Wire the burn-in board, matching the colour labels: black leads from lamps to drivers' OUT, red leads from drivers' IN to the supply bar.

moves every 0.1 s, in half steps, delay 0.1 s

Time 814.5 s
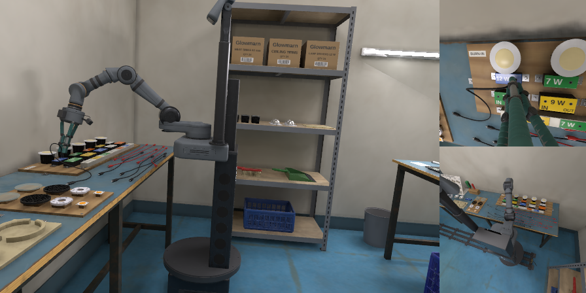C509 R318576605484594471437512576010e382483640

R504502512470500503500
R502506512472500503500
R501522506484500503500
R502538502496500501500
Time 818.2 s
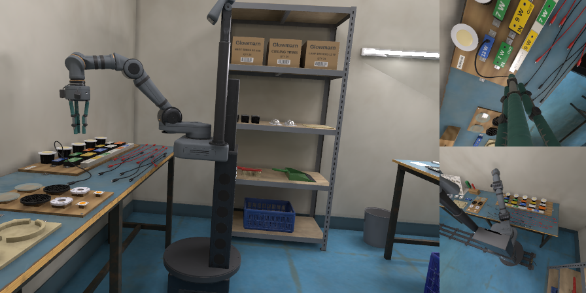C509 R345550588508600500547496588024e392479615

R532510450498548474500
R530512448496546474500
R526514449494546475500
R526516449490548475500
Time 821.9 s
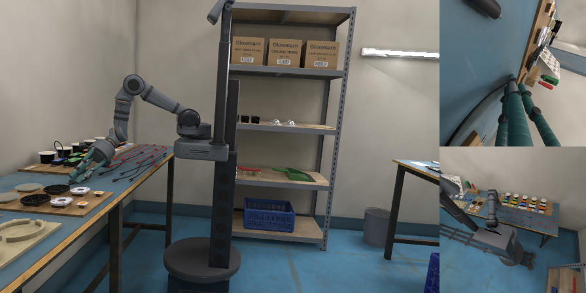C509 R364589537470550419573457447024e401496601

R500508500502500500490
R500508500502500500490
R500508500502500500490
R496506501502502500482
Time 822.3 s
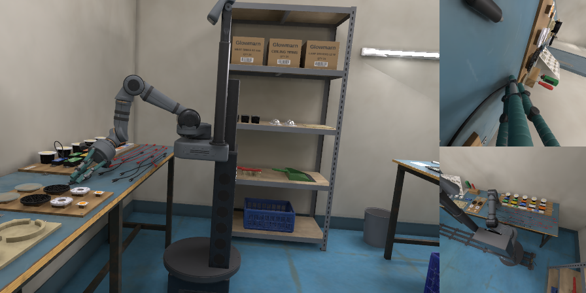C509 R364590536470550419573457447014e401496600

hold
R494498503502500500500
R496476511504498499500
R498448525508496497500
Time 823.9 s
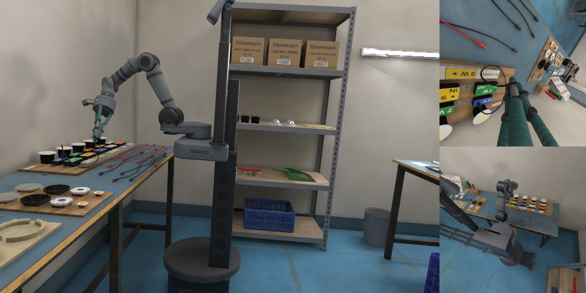C509 R357554608503583445589473464009e407466639

R475480632533478503500
R473484630535478504500
R467490631540480508500
R463496630544480509500
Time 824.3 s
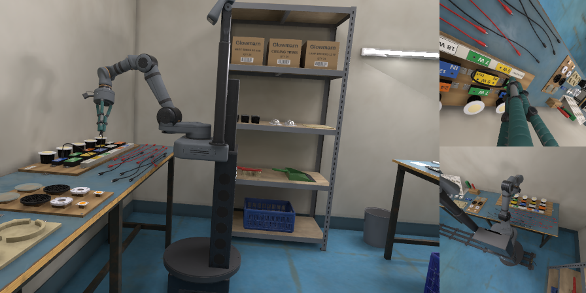C509 R351550637506595470595485473009e403467647

R461502622547480513500
R460508614549480516500
R464514599552482518500
R467522582552486520500
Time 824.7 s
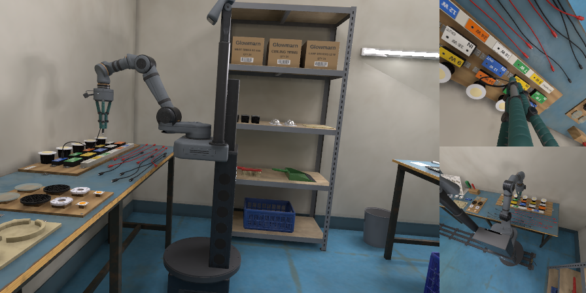C509 R343552661498600505599503485009e402468647

R472532565552488522500
R478544548550490522500
R483558531542492519500
R486568516531494515500
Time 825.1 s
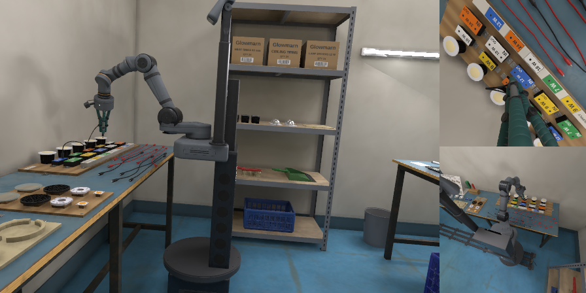C509 R338562673482591538598521496009e404468638

R493562507518496509500
R498546502509498505500
R500524500505498503500
hold
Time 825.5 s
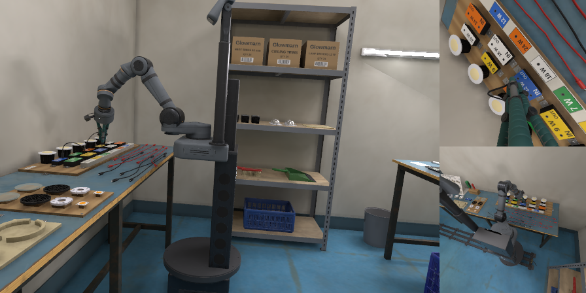C509 R337572674477586546597526500009e401472634

hold
hold
R499506494501500496500
R498512488501500492500
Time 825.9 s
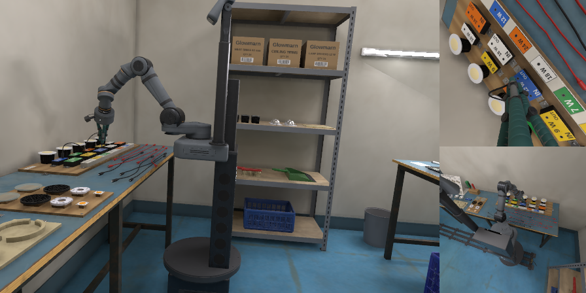C509 R337572674477586546597526500009e401472634

R497512492
R500510502
R501508508
R501510508
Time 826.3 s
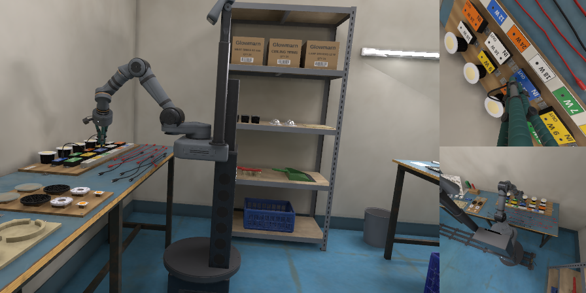C509 R337574673480586546597523500009e398474634

R500510502
R502510498
hold
hold
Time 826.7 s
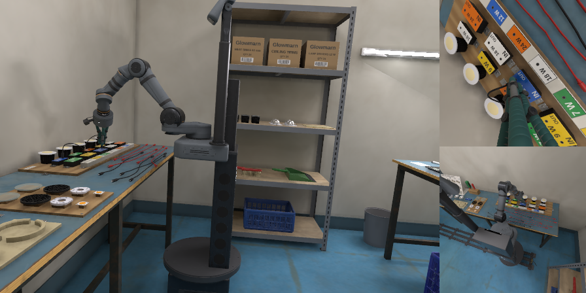C509 R337575673479586546597523501009e398474634

R500508500
hold
R500510500
R500522500
R502534502
R502536502
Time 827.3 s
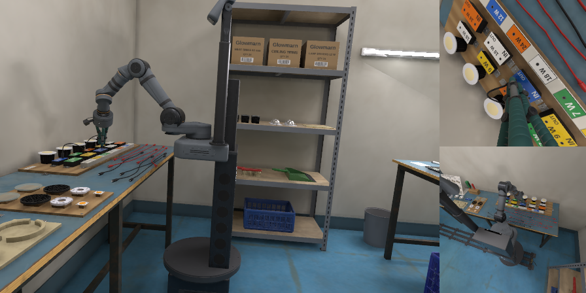C509 R337576674478586547597524501009e397475634

hold
R500514502
R500500500
R500498500
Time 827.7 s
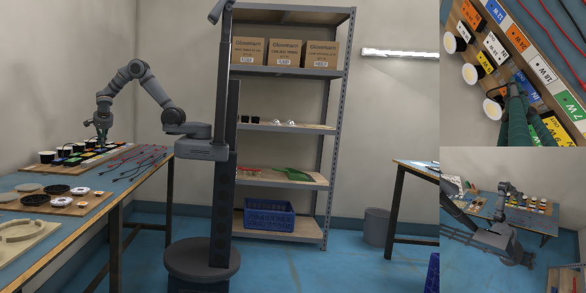C509 R337577673479586547597524501009e397475634

hold
hold
R500498500500500500515
hold
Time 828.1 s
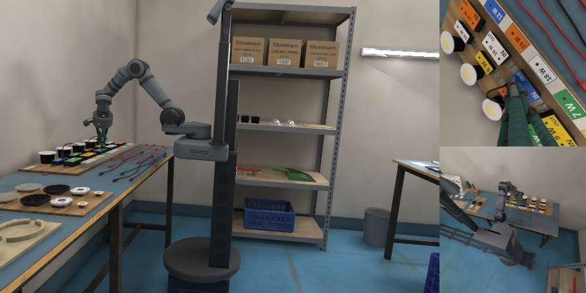C509 R337577673480587546597523500009e397475634

hold
hold
R500500500
hold
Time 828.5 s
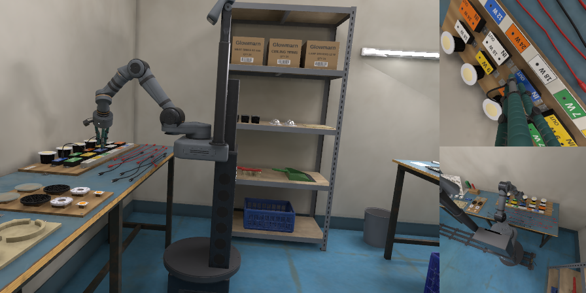C509 R337577673480587546597523500024e397475634

R505486495500498500500
R512464488496492499500
R524444484489480494500
R535432488482468487500
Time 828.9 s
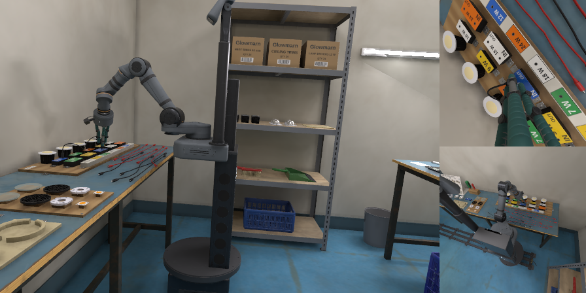C509 R339571671478588543597522505024e403470635

R536434496479460481500
R533450505476456480500
R530462509478456479500
R529466514480456477500
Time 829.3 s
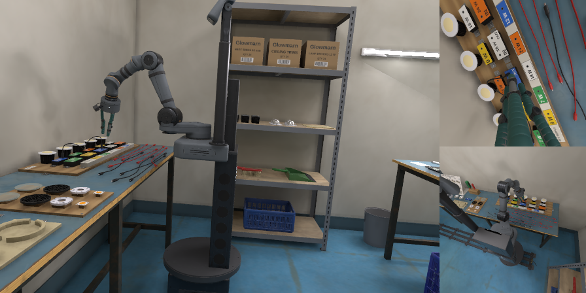C509 R346558671480595523594512531024e414463645

R529468514480454475500
R531474515482456475500
R533480519485456472500
R536486520489456471500
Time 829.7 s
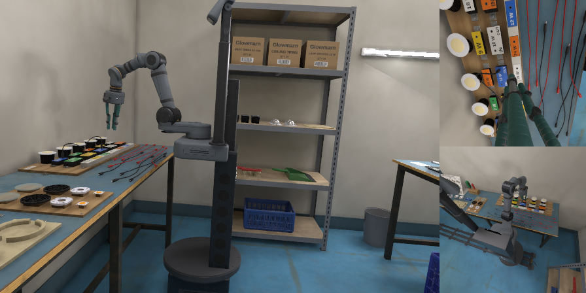C509 R353552674493600505580502560024e412463655

R534492525491454471500
R535498527495456470500
R535502529497456470500
R533506527499456470500
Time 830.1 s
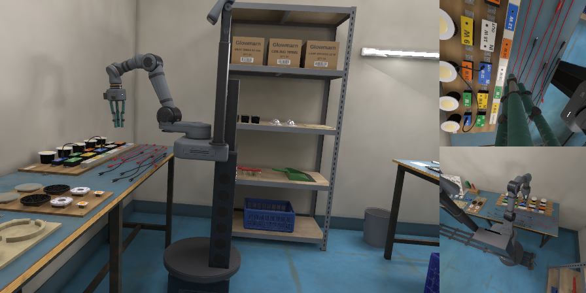C509 R360550679512599501558492581024e406465661

R531510529503456469500
R529512530505456471500
R527512528508456472500
R527514528510456472500
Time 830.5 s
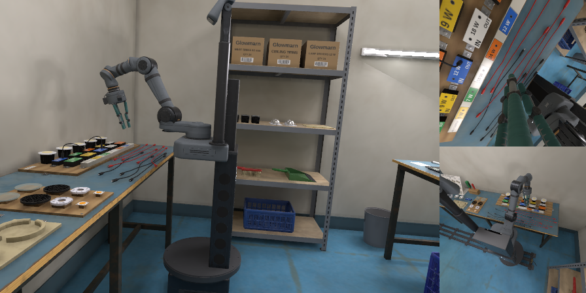C509 R368552686534593511520481596024e398469664

R525518526512456472500
R520522525514456473500
R516526526516456477500
R514528524519456479500
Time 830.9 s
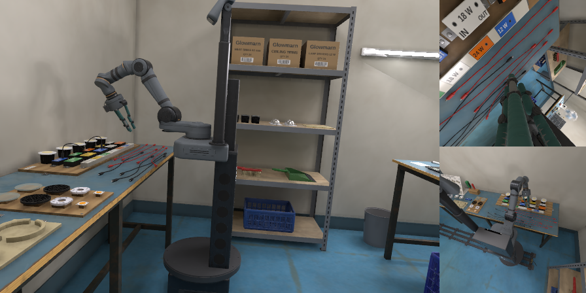C509 R373557692545583533482472594024e393472659

R514530522521456480500
R512532524523456482500
R512532524524456484500
R514532522524458484500
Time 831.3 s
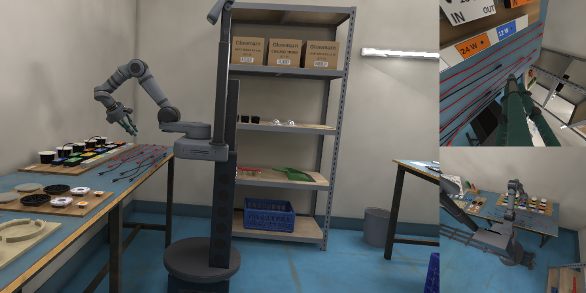C509 R376564698540568561447463577024e389474651

R511530518522460488500
R511526516521466492500
R508520511515474495500
R505514507510482496500
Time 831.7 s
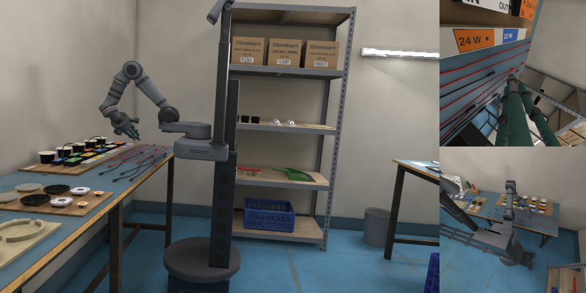C509 R378569701527555579427458554024e386477646

R503508506506490497500
R503502504502496500500
hold
hold
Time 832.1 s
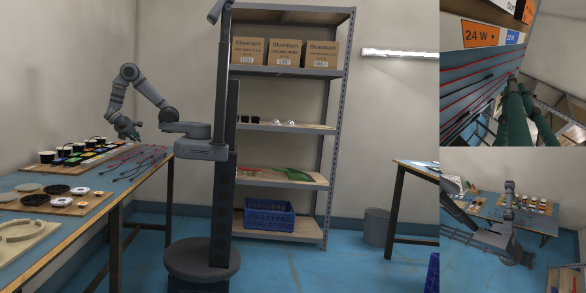C509 R379571703520550584422456544024e384479643

hold
R512524498500494498500
R524548496500488500500
R525556494500488500500
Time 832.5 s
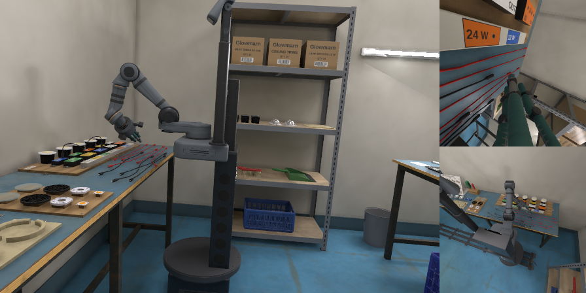C509 R381575703517550585420457542024e381482642

R521556494498490500500
R514550498498494500500
R508538499
R502526500498498500500
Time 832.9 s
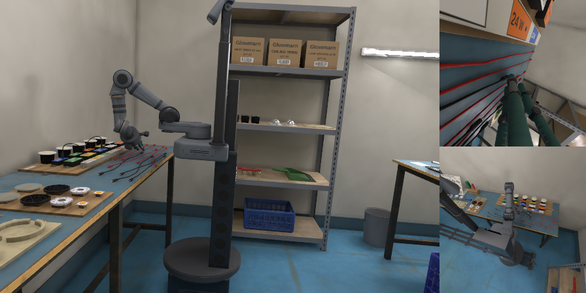C509 R385586702512550586418456536024e375491638

R500518500
R500508500
R500504500
hold
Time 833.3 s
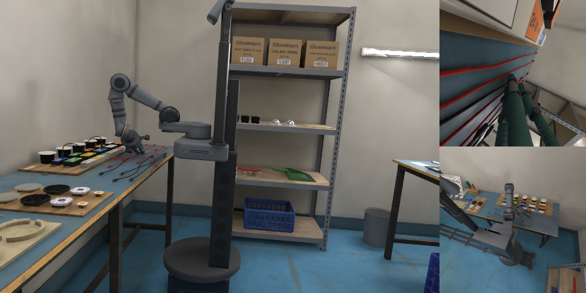C509 R385589702511550586418456536024e373493638

hold
hold
hold
hold
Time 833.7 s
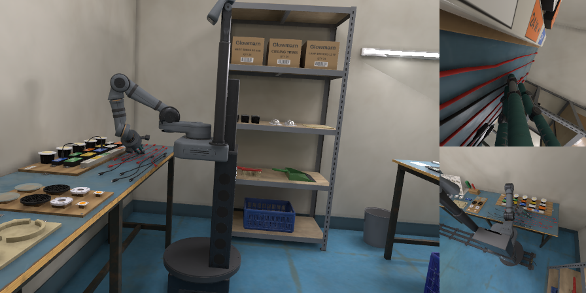C509 R385589702511550586418456536024e373493638

hold
R500506500498500498476
hold
R500508500
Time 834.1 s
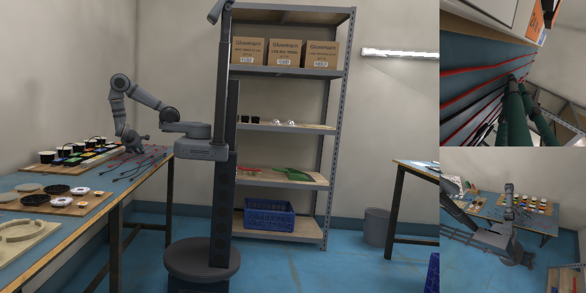C509 R385589702511550586417456536023e373493638

hold
hold
R500496500
R498472498494504501500
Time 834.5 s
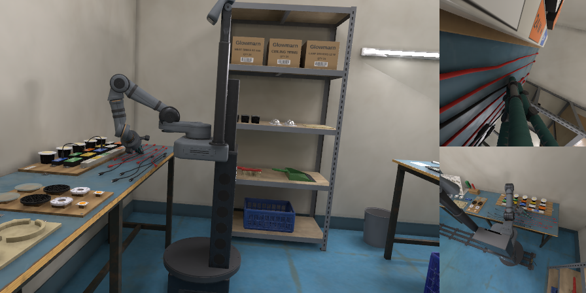C509 R385590702511550586417457536010e373493638

R493444495486506502500
R488422490476510504500
R481410483470514505500
R472410478467518507500
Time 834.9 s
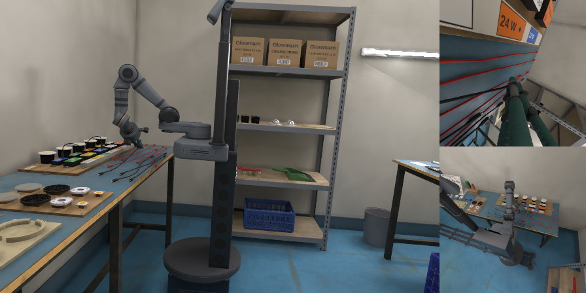C509 R383576700514562577421461547010e393471647

R467418473461522510500
R461428470458524513500
R454438467456524513500
R444452467456524515500
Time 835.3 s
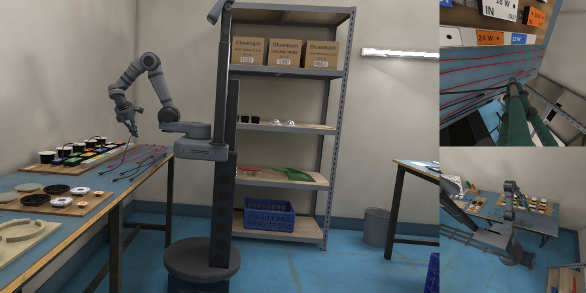C509 R375559693518584551433472569010e410463654

R436464466457524519500
R429474465457524521500
R424482468460524525500
R420494471460526527500
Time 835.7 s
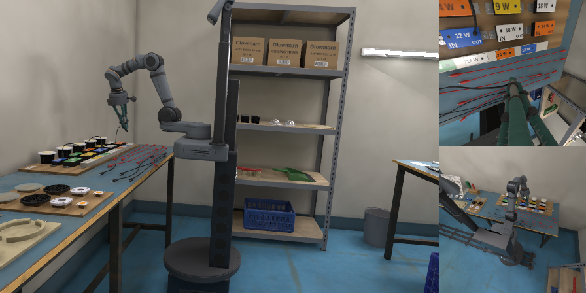C509 R361551686511598519450489586009e408464662

R417502473460526529500
R415510475460524531500
R415518477463524532500
R416534479465526534500
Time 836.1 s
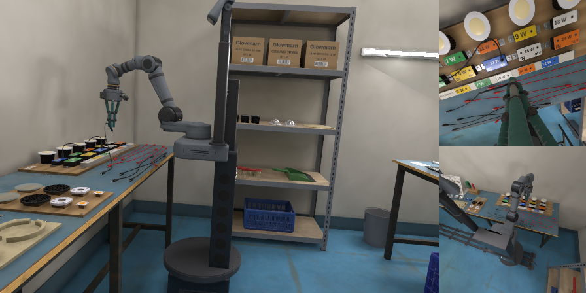C509 R343552680491599490467507594009e404467671

R418552481465526536500e484512525
R431564489471522533500
R450570494480516524500
R469566499488512516500
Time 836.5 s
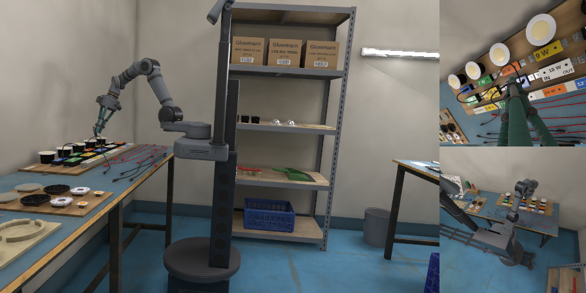C509 R327563677466590472480523595009e399471677

R484552499493508509500
R493532497
R498514498
R500506500500502500500
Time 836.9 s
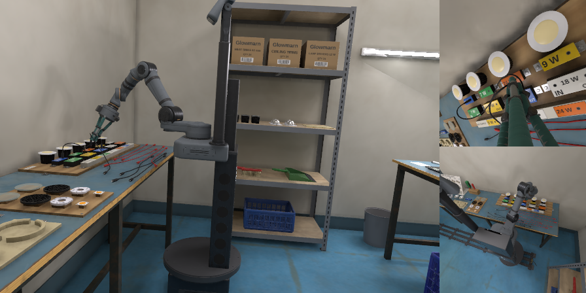C509 R323572677459586470483525595009e396473679

hold
hold
hold
hold
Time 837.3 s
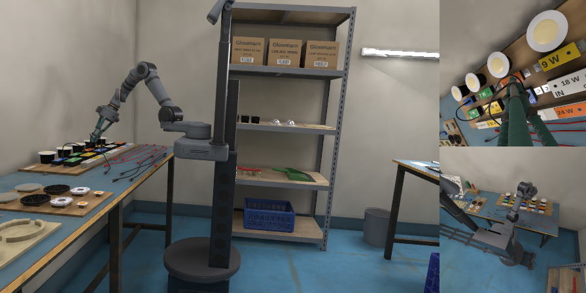C509 R323573677459586470483525595009e396473679

R504504499502500500500
R508510499504500501500
R504512499
R496510499
